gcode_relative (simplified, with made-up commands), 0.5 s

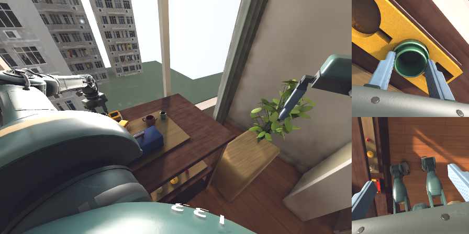R 415 -39 333, 0 0 -100, 0 -100 0, 110. L 198 765 60, 0 0 -100, 96 27 1, 46. Base. Head 43 39. Camera 92 58 494, 57 53 -63, 68 -73 0

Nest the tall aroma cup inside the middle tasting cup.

T2 G91 G1 X4.0 Y-3.7 Z11.3 A0.0 B0.0 C0.0 S60.0
